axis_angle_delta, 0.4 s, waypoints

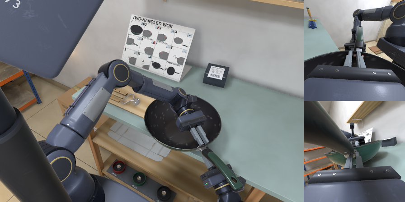R 441 -138 66, 59 76 28, 81 -57 -15, 7. L 460 -118 90, -57 -79 -22, -82 57 4, 13. Base. Camera -65 -205 746, 64 38 -67, 52 -86 0

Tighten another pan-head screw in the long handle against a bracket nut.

right position: 0.0 0.1 0.1; rotation: 0.61 -0.63 0.48 0.1; gripper: 0.5
left position: 0.5 -0.2 -0.1; rotation: 0.55 0.76 0.35 49.2; gripper: 1.3
base: 0.0 0.0 0.0
